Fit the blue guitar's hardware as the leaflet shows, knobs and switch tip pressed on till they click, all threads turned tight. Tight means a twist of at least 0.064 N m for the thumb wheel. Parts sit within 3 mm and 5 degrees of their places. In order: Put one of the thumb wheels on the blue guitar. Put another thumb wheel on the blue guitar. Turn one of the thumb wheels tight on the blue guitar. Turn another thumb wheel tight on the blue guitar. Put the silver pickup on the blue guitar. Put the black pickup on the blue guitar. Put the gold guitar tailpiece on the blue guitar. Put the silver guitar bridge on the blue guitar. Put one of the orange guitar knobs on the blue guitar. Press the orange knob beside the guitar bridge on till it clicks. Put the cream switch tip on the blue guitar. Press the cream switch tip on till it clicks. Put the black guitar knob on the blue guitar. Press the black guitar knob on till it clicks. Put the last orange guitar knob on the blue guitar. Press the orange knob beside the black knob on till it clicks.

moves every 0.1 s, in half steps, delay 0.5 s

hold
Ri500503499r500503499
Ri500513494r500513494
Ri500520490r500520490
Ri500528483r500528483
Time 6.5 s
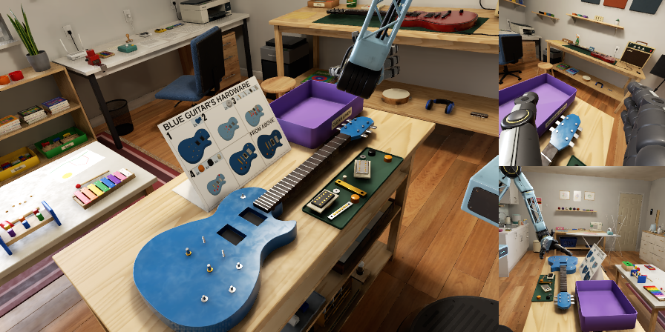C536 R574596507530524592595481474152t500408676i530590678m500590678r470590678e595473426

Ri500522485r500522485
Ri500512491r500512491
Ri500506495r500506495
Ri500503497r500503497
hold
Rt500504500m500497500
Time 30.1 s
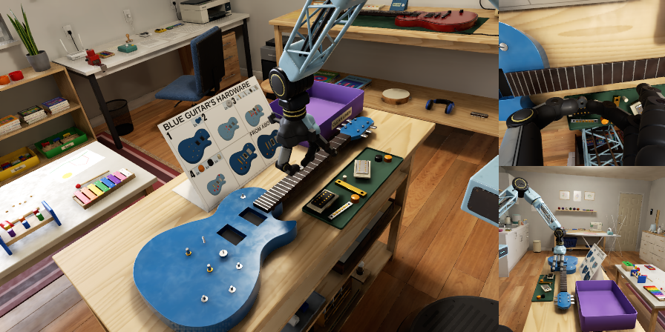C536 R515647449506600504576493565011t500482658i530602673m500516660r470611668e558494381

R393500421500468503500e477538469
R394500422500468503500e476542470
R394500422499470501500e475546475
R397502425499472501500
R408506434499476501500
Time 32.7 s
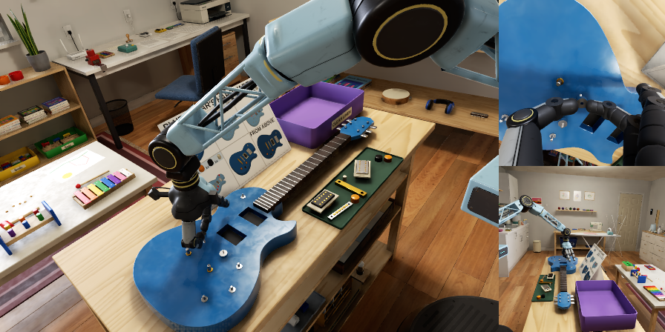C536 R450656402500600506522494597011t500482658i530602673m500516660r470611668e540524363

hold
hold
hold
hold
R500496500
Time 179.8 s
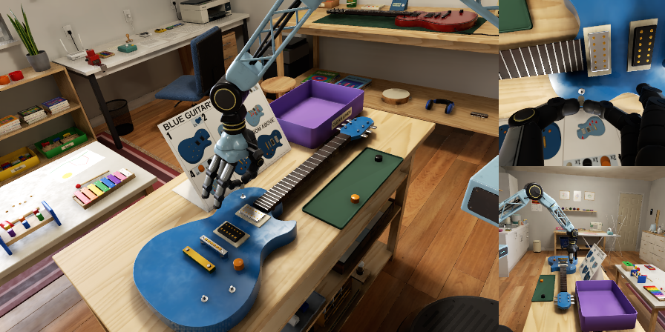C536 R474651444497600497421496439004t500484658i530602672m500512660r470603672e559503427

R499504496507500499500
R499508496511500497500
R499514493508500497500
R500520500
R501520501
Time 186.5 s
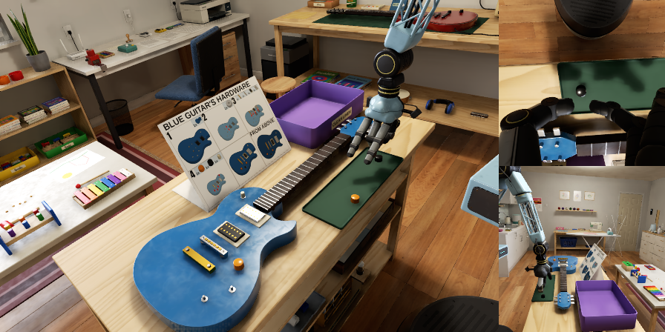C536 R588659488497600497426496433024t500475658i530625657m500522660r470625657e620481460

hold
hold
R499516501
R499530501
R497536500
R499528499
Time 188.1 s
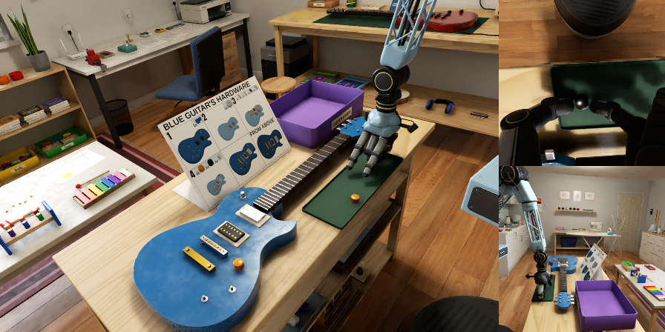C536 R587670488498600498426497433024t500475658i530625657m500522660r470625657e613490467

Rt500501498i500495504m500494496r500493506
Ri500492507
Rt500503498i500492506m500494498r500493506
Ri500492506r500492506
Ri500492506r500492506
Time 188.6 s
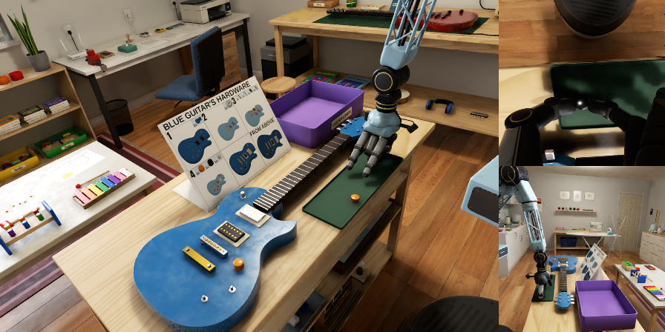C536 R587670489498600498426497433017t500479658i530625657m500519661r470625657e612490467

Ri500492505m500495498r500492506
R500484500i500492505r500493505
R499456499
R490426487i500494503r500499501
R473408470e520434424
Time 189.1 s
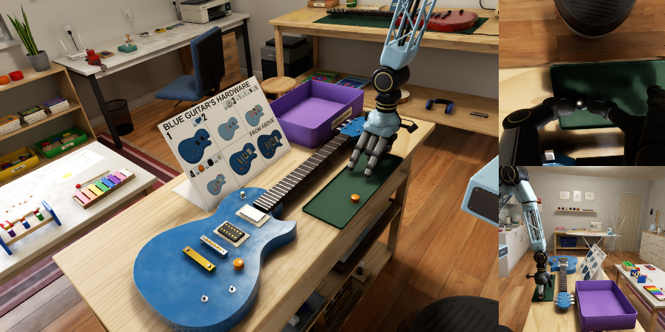C536 R587670489498600498426497433017t500478658i530614665m500518660r470615665e612490467

R450412448i500495503r500501499
R428432428r500502498
R415458412
R408480405
R405492402
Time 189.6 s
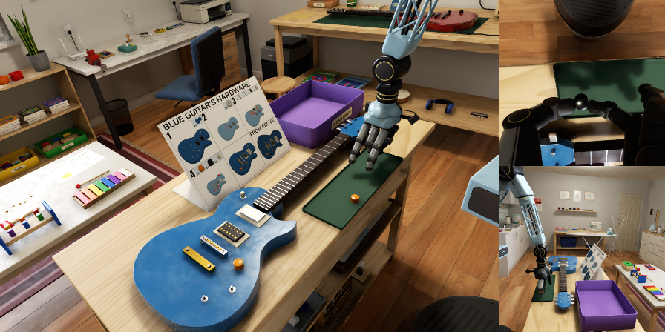C536 R586660487497600498426497433017t500478658i530604672m500518660r470608670e616484462

R407498401
R408500402
R408500402
R407500404499498501500
R407500404e443510446
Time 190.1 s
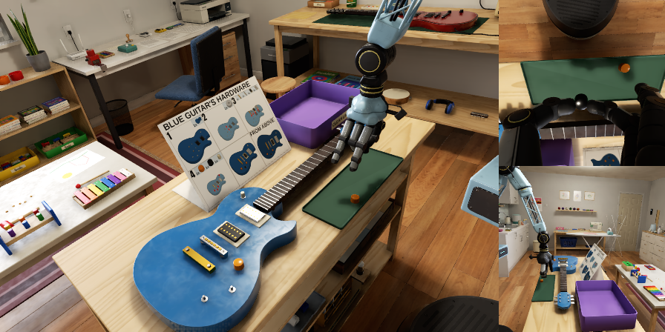C536 R566647467498600499426497433017t500478658i530600674m500518660r470605672e610473441

R407500404e445512442
R408500402
R408500402
R407500404
R407500404
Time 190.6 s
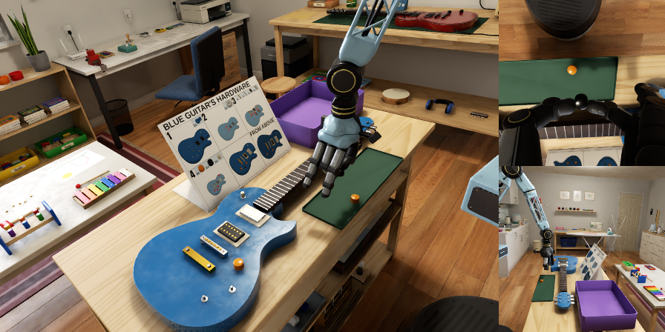C536 R542647441498600498426498433017t500478658i530600674m500518660r470605672e594474427

R408500402
R409498404
R409498404
R407500404e453532445
R407500404e452536443
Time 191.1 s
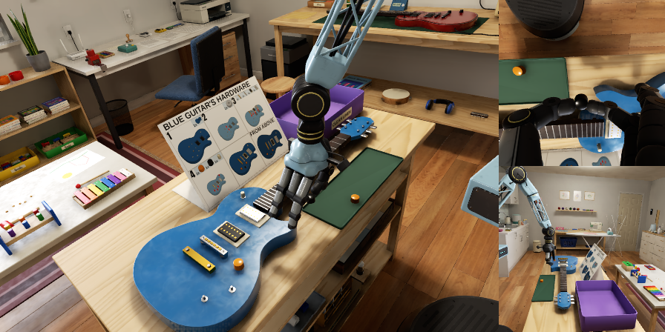C536 R518647416498600498426498433017t500478658i530600674m500518660r470605672e580478412

R408500402e453538445
R409502404e456542448
R417506411e458546452
R428512422e460544458
R446516443e467536470
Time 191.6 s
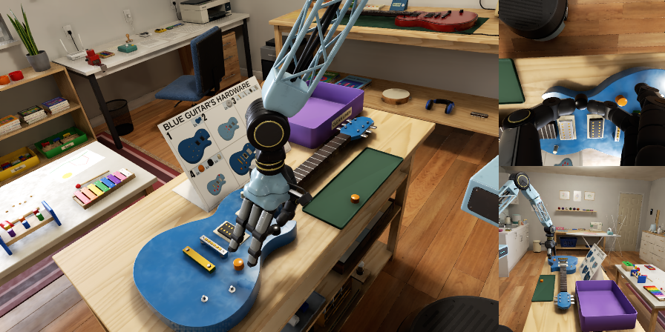C536 R494647391498600498426498433017t500478658i530600674m500518660r470605672e568485398

R470520470e477528483
R489520489
R499514499
R499504499
R500500500499500501500
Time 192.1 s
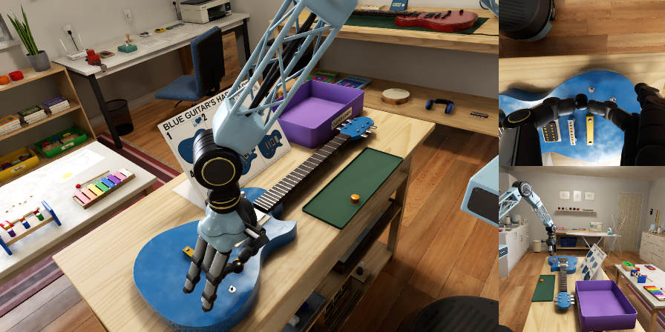C536 R473648368499600498426498432017t500478658i530600674m500518660r470605672e556497384

R501500501
hold
hold
hold
R499506499503500500500
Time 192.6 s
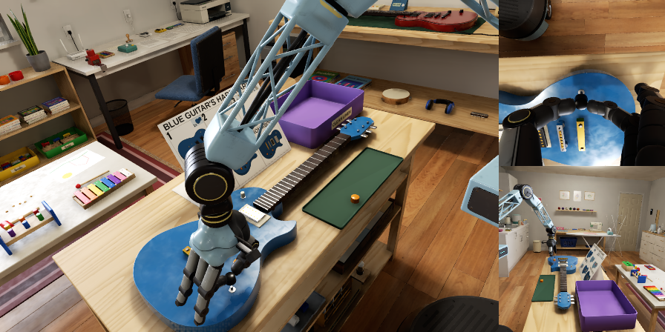C536 R470652365498600498426497433017t500478658i530600674m500518660r470605672e552501381

R499512499506500503500
R499520499
R501522501
R501522501
R500518500
R501516499
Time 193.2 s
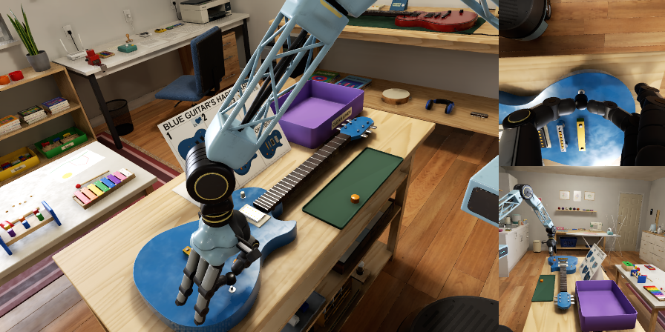C536 R470652366498600498426497433017t500478658i530600674m500518660r470605672e552502381

R501514501
hold
R500502500
hold
hold
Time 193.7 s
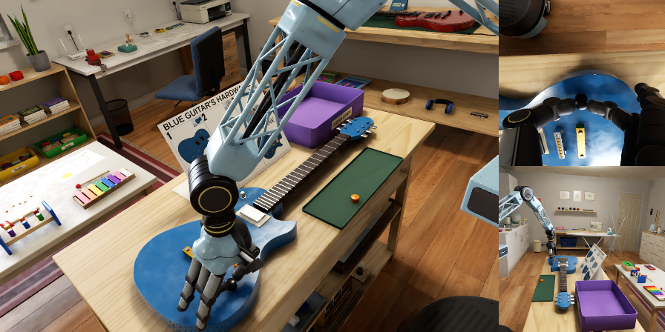C536 R470658365497600500426498433017t500478658i530600674m500518660r470605672e550504379

Rt500503499m500496498r500505497
Rt500501500m500499500r500502499
Rt500499500m500501500r500499500
Rr500498501
Rt500498500m500501500
Rt500498500m500502500r500497502
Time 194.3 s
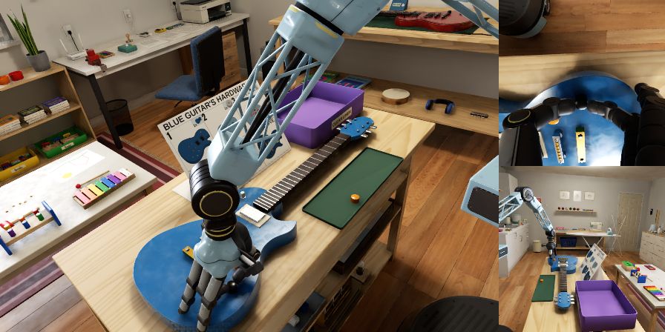C536 R470660365496600500426498433017t500478658i530600674m500518660r470605672e549505379

R501498501i500503498m500502500r500500501
R501488501496500501500i500504498m500502500r500502499
R501478501492500503500t500501500i500514492r500512492
R501480504493500501500i500516489r500516488
R500490503t500503500i500518486m500498499r500518486
Rt500505500m500494499
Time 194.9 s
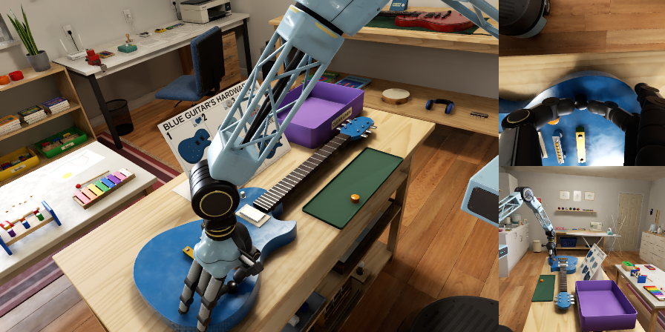C536 R470660365496600500426498433020t500476658i530600674m500520660r470604673e549505379

Rt500505500m500495500
R501502501t500504500m500495500
Rt500503500m500495500
Rt500503500m500495500
R501502501t500504500m500495500
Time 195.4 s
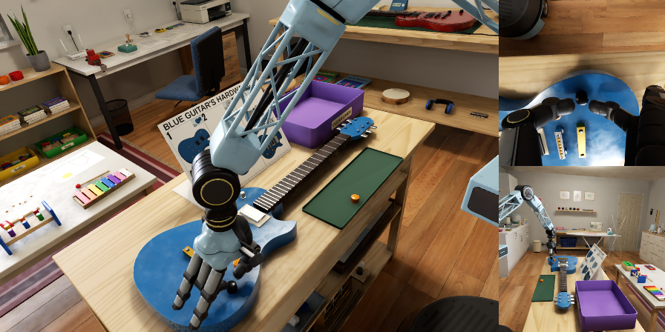C536 R470656366495600496426494433021t500477658i530615665m500521660r470617664e551503383

R501512501t500504500m500495500
R500520500t500504500m500495500
R500524500t500504500
R501530499t500503501
R501536499
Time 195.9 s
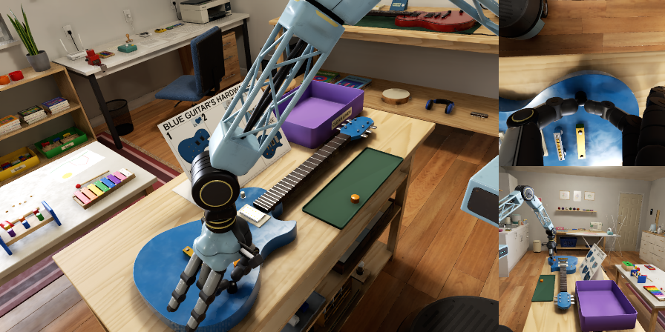C536 R470657366496600496426494433008t500482658i530620661m500513660r470624657e551503383

R499542499
R499544499499500499500
Rt500501503
hold
Rt500496503
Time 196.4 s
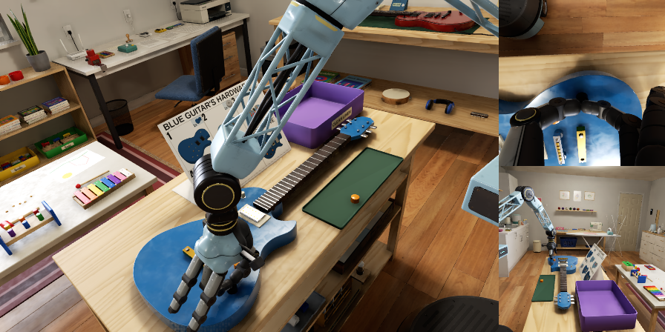C536 R470659366495600496426494433000t500487656i530620661m500508659r470625657e549505383

Rt500500501i500504496m500496499r500499500
Rt500510496i500501499m500482490r500496503
R501532499t500515494m500478486r500495504
R500498500t500508499i500503497m500487494r500498502
R500462500t500497504i500505496m500504502r500502499
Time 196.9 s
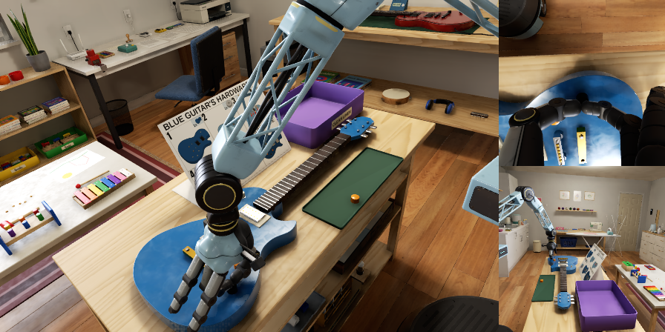C536 R470659366495600496426493433000t500487654i530620661m500509657r470625657e549505384

R506438506500498500500t500488506i500508493m500516506r500504496
R520432517500494500500t500488505m500517505
R548456542500490500500t500491503i500504496r500502498
R574478562501484499500m500506501
R592486578501478499500t500498500i500501499e548450551
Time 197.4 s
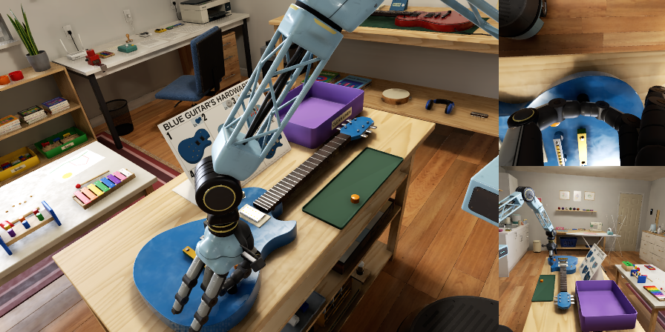C536 R470660366495600496426494433000t500488652i530618663m500505654r470620661e549505384

R596490585501474499500i500504497e548454557
R598498586500472497500e547460561
R598502586500470497500i500502498
R599500585501468499500
R599500585501470499500
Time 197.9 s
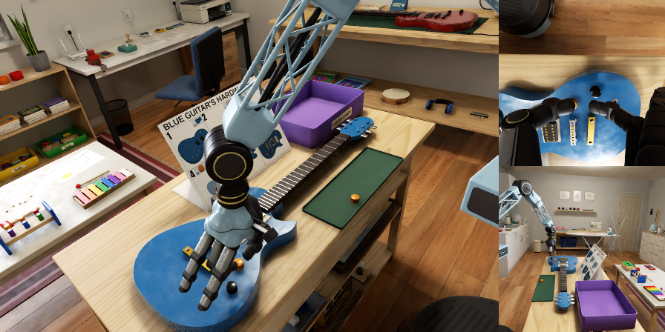C536 R479648373496600496431494428022t500477658i530622659m500522660r470625657e559493390

R598500586501470499500
R598502586501470496500
R599500585503470497500
R599500585501470499500
R599502585501472499500
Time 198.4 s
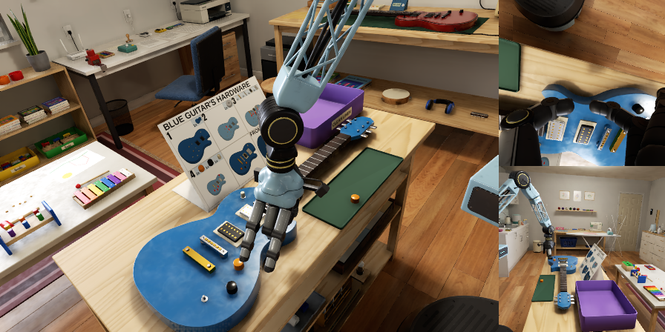C536 R504647395497600496453495412024t500475658i530625656m500522660r470625657e572483406

R598506586501476499500
R595516583501480499500e542494545
R591528579501486499500
R572546564501492499500
R550556544501496499500
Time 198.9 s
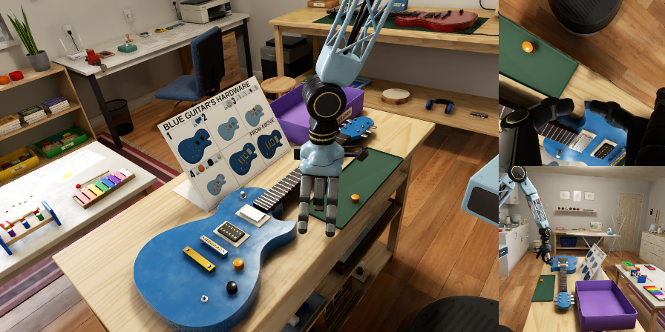C536 R530647417498600496479496402024t500475658i530625656m500522660r470625657e587476421

R527550521
R510536507
R501522501
R500512500
R500504500
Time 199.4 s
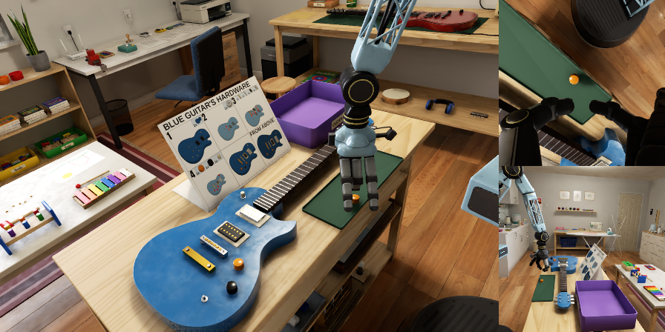C536 R553652438499600496495496400024t500475658i530625657m500522660r470625657e596476435

hold
hold
hold
hold
R500516500
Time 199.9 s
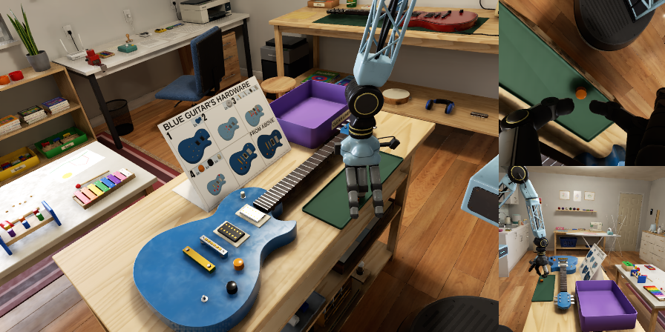C536 R556661441500600497496497400024t500475658i530625657m500522660r470625657e590481438

R499532501
R497536500
R500528500
R503522500
R501518499
R499510499
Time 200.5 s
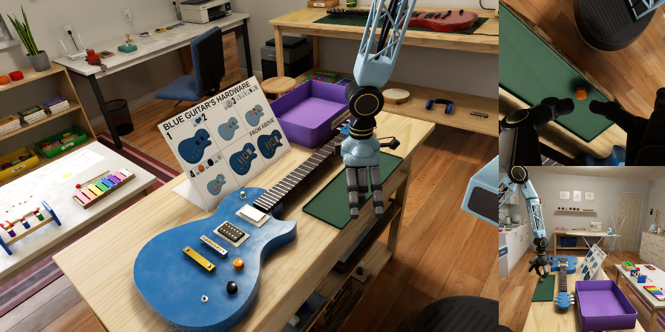C536 R557662441500600497496497400024t500475658i530625657m500522660r470625657e589482438

R500504500
hold
Rt500502500m500498500
Rt500505500m500495500
hold
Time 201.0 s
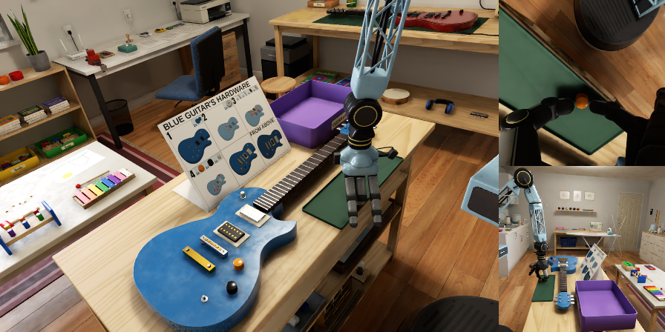C536 R556670441500600497495497400024t500475658i530625657m500522660r470625657e582488440

Rt500504500m500495500
Rt500499500m500499500
Rt500501499i500496503m500496498r500497503
Ri500493506m500495497r500493506
Rt500503498i500493506m500494497r500493506
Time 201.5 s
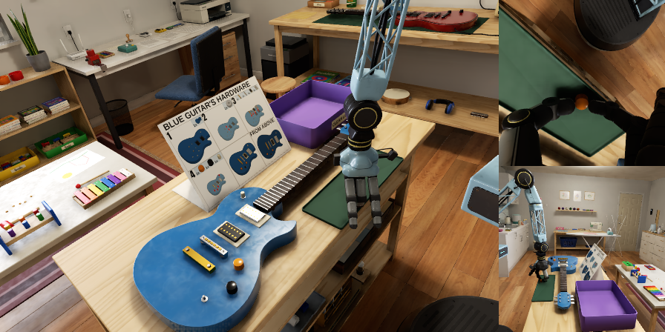C536 R556670441500600497496497400018t500478658i530625657m500520660r470625657e582488440

Ri500492506r500492506
Ri500492506r500492506
Ri500492506r500492506
R500494500i500492505r500492505
R499470499i500492505r500492505
R496442496
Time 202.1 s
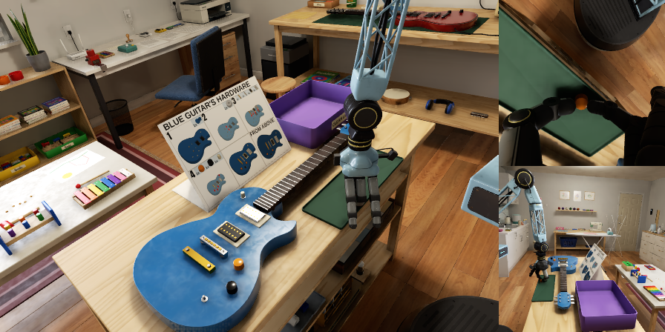C536 R556670441500600497496497400017t500478658i530619662m500518660r470618662e582488439

R480416483i500493504r500494503
R458408466
R429422446m500495498r500496502
R409446429
R397470419e462502451
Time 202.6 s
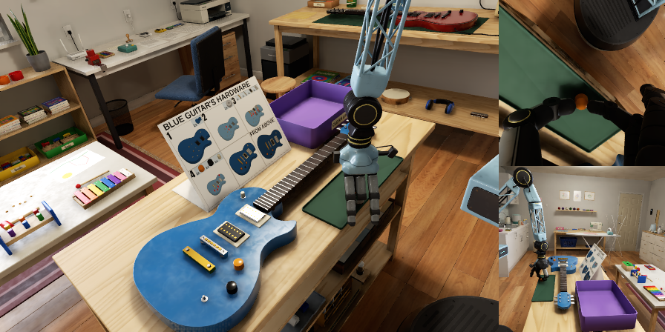C536 R556666441500600497495497400017t500478658i530606670m500518660r470606670e584486439

R393488415e445514453
R393496415e439524459
R394500417e441528460
R397500417e441530460
R394500417e441532460
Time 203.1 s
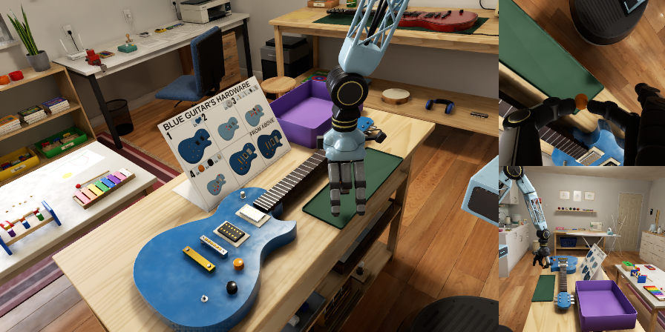C536 R540648428500600497496497400017t500478658i530601674m500519660r470601673e594475429

R394500417e441534460
R395500418e441538460
R395498418e443540460
R395500418e443544458
R395500418e443548458
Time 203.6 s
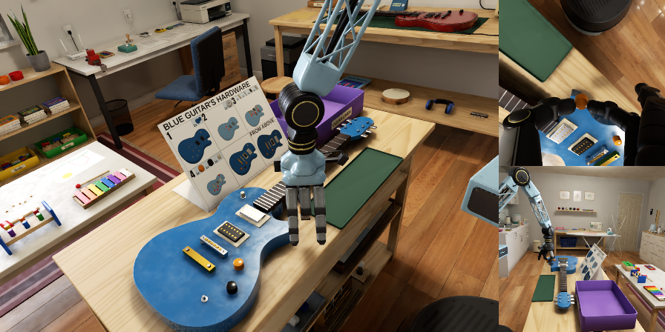C536 R513647406500600497495497400017t500478658i530601674m500519660r470600674e578481418

R395500418e445552456
R395502418e443558455
R398504418e445562453
R409508426e450560456
R426514441e458556463
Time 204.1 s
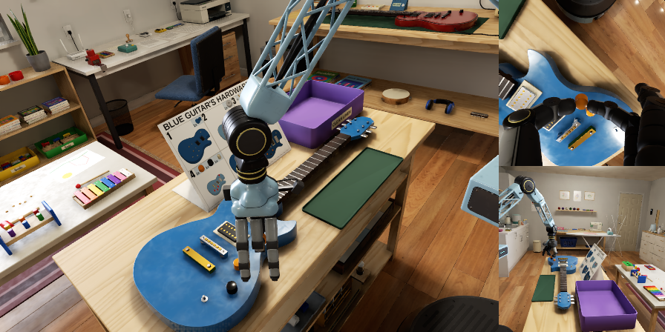C536 R485647385501600497496497400017t500478658i530601674m500519660r470600674e563491407

R453520465e470542476
R479522484
R494516497
R497508500
hold
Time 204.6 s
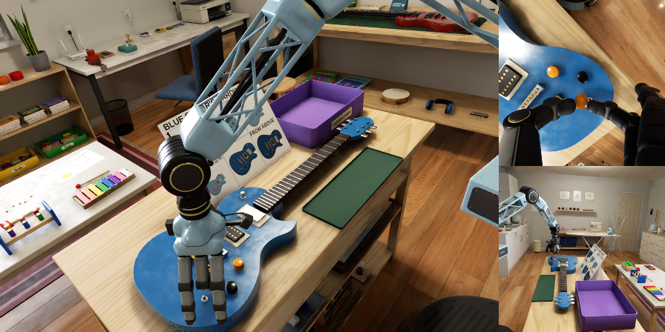C536 R460648365501600497496497400017t500478658i530601674m500519660r470600674e548507395

hold
hold
hold
hold
R500504497500500503500
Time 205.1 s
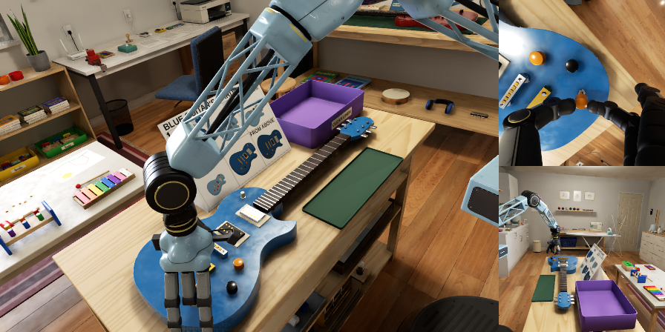C536 R455652361500600497496497400017t500478658i530601674m500519660r470600674e543514392

R500510497501500504500
R500516497
R501520499501500501500
R501522501
R501520501
R500516500
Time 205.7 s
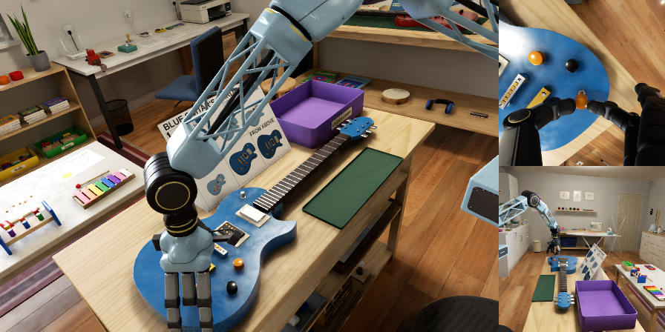C536 R455653361499600497496497400017t500478658i530601674m500519660r470600674e543514392

R500514500
hold
hold
hold
hold
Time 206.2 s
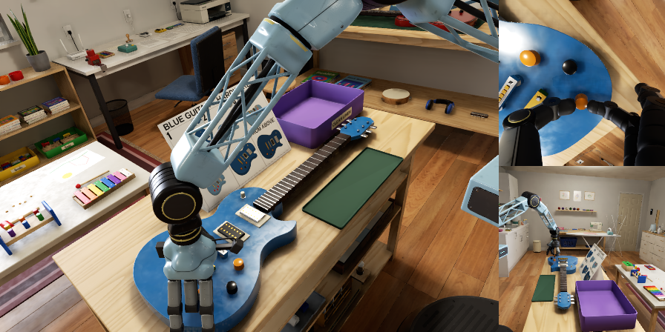C536 R455657361498600498496498400017t500478658i530601674m500519660r470600674e542516391

Rt500502499m500497499
Rt500501500m500499500
Rt500499500m500501500
hold
Rt500498500m500502500
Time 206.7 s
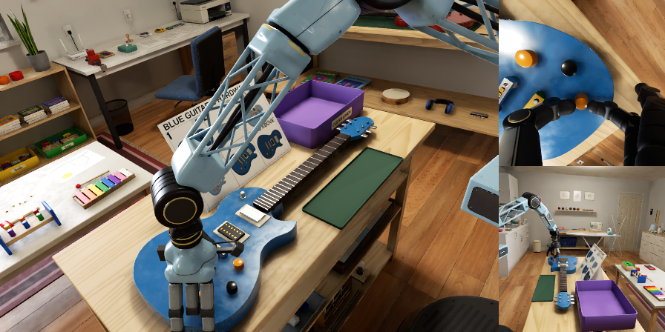C536 R455659361498600498496498400017t500478658i530601674m500519660r470600674e541517390

Ri500503498m500502500r500503498
Ri500513492m500502500r500513492
Ri500516490r500516490
R500494500497500500500i500516489r500515490
R500482500493500496500i500512491r500512491
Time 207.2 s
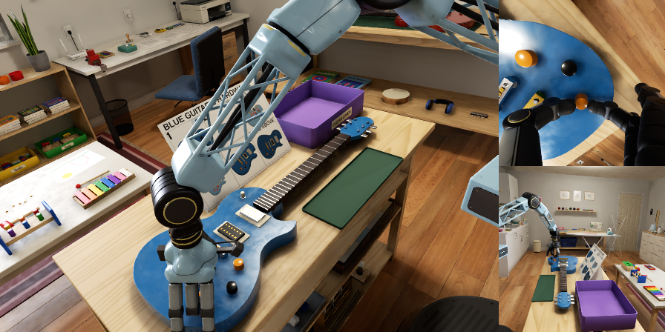C536 R455659361498600498496498400018t500478658i530601674m500519660r470600674e541517390

R501478501493500496500i500508493r500509493
R500484503i500505496
R501494499497500500500t500504500i500503497m500496500r500503497
R500500500t500505500m500495500
Rm500495500
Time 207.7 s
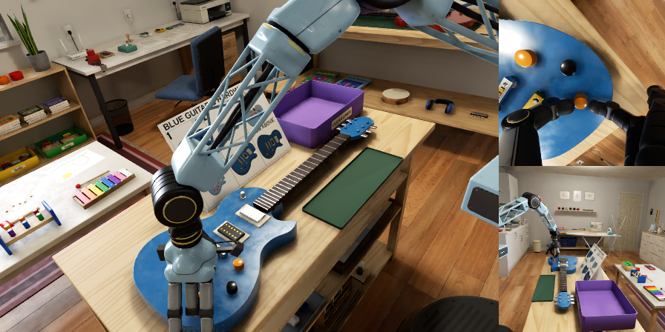C536 R455659360498600497496497400022t500476658i530617663m500521660r470617663e541517391

R500502500t500504500m500495500
Rt500503500m500495500
R500502500t500503500m500495500
R501508501t500504500m500495500
R501516501t500504500m500495500
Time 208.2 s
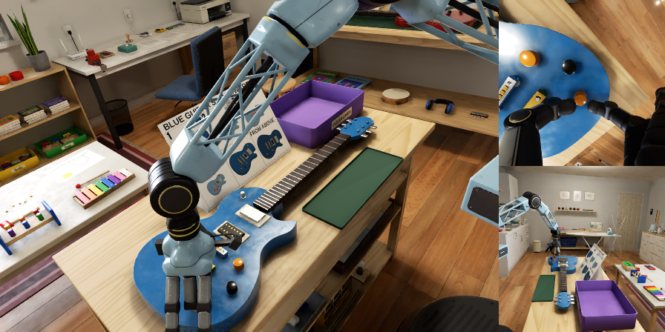C536 R455656360500600494496494400015t500479658i530624657m500518660r470624657e542516394

R500522500t500504500m500495500
R500524500t500504500
R501532499
R501540499t500503501
R501542496
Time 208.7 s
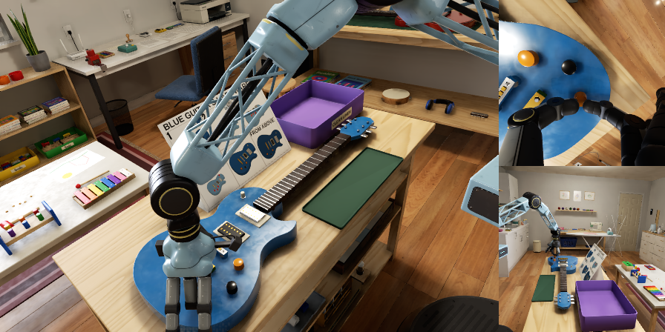C536 R455658360500600494496494400004t500484658i530624657m500511660r470624657e542517394

R501542496
hold
hold
R501502499t500493503m500508502
R501466501t500488504m500514503
